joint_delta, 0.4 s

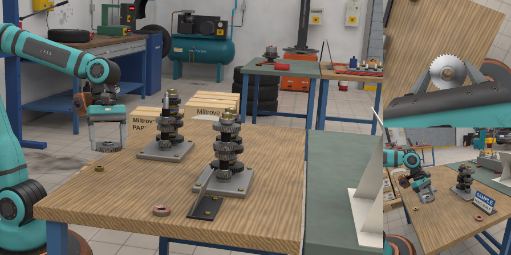R joints 11 -26 128 -16 64 -130, 426 -124 114, 19 -29 -94, -82 -57 1, 79. Base. Camera 983 -1557 536, -20 95 -23, 97 22 5

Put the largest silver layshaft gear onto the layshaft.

R302531416467626737488 B500500500
